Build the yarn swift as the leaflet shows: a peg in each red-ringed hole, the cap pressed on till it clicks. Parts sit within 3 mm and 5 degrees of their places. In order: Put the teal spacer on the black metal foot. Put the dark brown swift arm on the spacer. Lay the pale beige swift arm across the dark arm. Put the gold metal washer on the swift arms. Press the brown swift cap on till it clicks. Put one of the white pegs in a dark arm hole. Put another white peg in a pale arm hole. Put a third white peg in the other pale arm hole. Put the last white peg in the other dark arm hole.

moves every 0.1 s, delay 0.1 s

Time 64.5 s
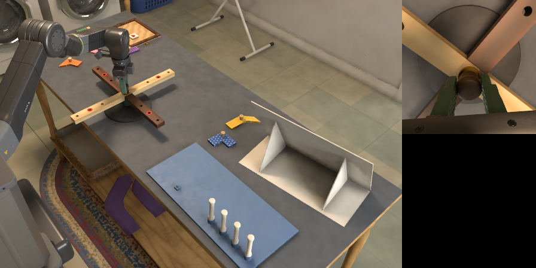C544 R432756588500600500509500600030e395654515

hold
hold
R500499499500500500524
hold
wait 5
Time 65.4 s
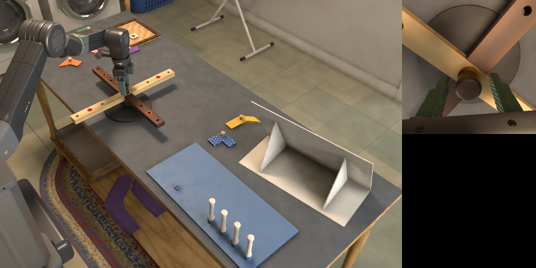C544 R432756588500600500509500600054e395654515

hold
R500482498
R501466496
R507458486500501498500
R514462473499503497500
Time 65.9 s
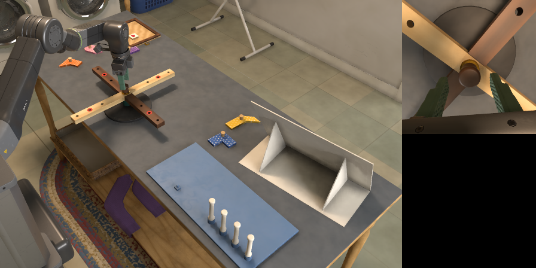C544 R434745585501600500510500600054e394646511

R521476461499504496500
R526493454499505495500
R528502451499505495500
R528503450499505495500
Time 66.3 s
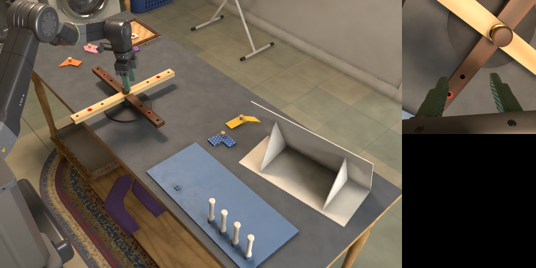C544 R444740567507600498517500599054e398632501

R528503449499505495500
R528503450499505495500
R528503450499506494500
R528503450498506494500
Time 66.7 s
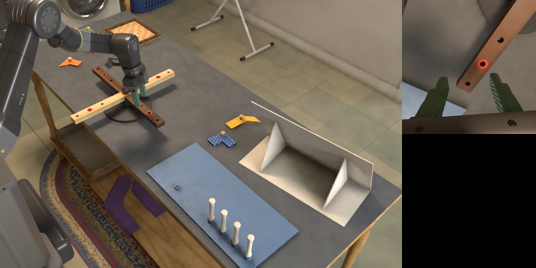C544 R457742545515599496525500597054e403624492

R527503450498505495500
R527503450498505495484
R527503450498505494500
R528503450498505494500
